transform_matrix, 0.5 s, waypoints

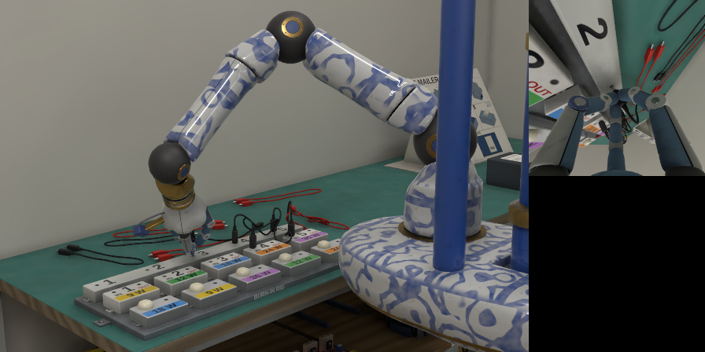R 465 268 67, 39 -47 -79, 58 -54 61, 3, tips 0 -6 144, 11 3 145, -10 3 144. Base. Camera -800 1243 599, 71 -66 -24, -68 -73 -2
matrix: 0.715 0.583 0.386 0.465 0.696 -0.540 -0.473 0.268 -0.067 0.607 -0.792 0.067; gripper: 0.003; thumb: 0.000 -0.006 0.144; index: 0.011 0.003 0.145; middle: -0.010 0.003 0.144
base: 0.000 0.000 0.000

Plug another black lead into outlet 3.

matrix: 0.714 0.583 0.387 0.465 0.697 -0.540 -0.472 0.269 -0.066 0.607 -0.792 0.051; gripper: 0.011; thumb: 0.001 -0.003 0.142; index: -0.020 -0.003 0.123; middle: 0.017 -0.004 0.125
